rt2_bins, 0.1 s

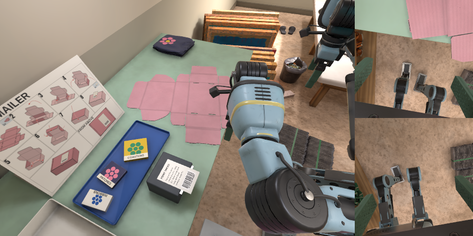R 328 -159 222, 0 0 -100, 0 -100 0, 110. L 512 120 133, 0 0 -100, 0 -100 0, 110. Base. Camera 478 571 641, 33 -57 -75, -88 -48 -2

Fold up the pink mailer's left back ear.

0 128 128 128 128 128 128 0 128 128 128 128 128 128 0 146 116 134
